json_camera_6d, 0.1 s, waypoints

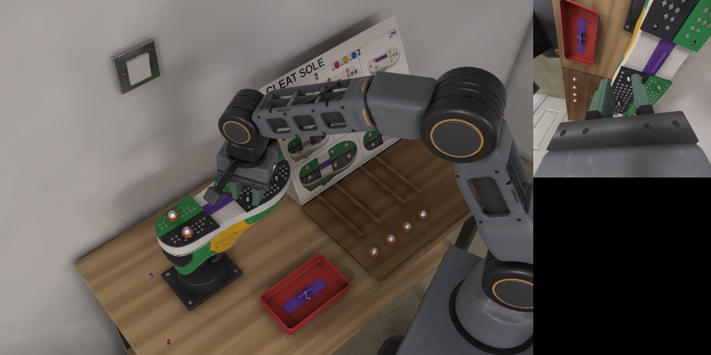R -33 25 1095, 0 64 77, -93 -28 23, 30. Camera 1118, -1 -64 -77
{"arm": {"position": [-0.033, 0.025, 1.095], "rotation": [-0.363, 0.716, -0.597, -0.932, -0.279, 0.231], "gripper": 0.030}}

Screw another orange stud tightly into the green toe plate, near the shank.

{"arm": {"position": [0.087, 0.015, 1.115], "rotation": [0.283, 0.739, -0.612, -0.959, 0.222, -0.175], "gripper": 0.033}}
